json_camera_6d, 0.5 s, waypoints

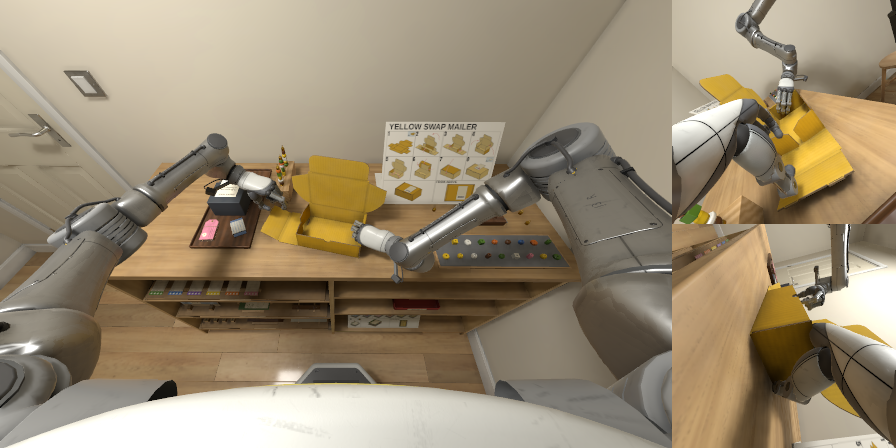R 94 35 791, -8 -15 98, -92 -36 -13, 12, tips 16 35 134, 24 62 134, 6 64 136, -11 70 132. L -209 -52 777, 33 63 70, -92 5 39, 30, tips 14 -20 125, 17 -86 126, 7 -47 81, -11 -44 71. Base. Head 0 52. Camera 666, 0 -61 -79
{"right": {"position": [0.094, 0.035, 0.791], "rotation": [-0.375, 0.920, 0.113, -0.924, -0.360, -0.132], "gripper": 0.012, "thumb": [0.016, 0.035, 0.134], "index": [0.024, 0.062, 0.134], "middle": [0.006, 0.064, 0.136], "ring": [-0.011, 0.070, 0.132]}, "left": {"position": [-0.209, -0.052, 0.777], "rotation": [-0.217, 0.772, -0.598, -0.918, 0.047, 0.395], "gripper": 0.030, "thumb": [0.014, -0.020, 0.125], "index": [0.017, -0.086, 0.126], "middle": [0.007, -0.047, 0.081], "ring": [-0.011, -0.044, 0.071]}, "base": [0.000, 0.000, 0.000], "head": [0.000, 0.907]}

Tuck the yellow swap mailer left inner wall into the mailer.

{"right": {"position": [0.095, 0.041, 0.799], "rotation": [-0.359, 0.919, 0.164, -0.931, -0.342, -0.126], "gripper": 0.011, "thumb": [0.016, 0.035, 0.134], "index": [0.023, 0.062, 0.134], "middle": [0.007, 0.062, 0.136], "ring": [-0.011, 0.070, 0.132]}, "left": {"position": [-0.227, -0.054, 0.781], "rotation": [-0.216, 0.773, -0.596, -0.891, 0.094, 0.445], "gripper": 0.034, "thumb": [0.014, -0.016, 0.125], "index": [0.017, -0.086, 0.126], "middle": [0.007, -0.046, 0.080], "ring": [-0.011, -0.044, 0.071]}, "base": [0.000, 0.000, 0.000], "head": [0.000, 0.906]}
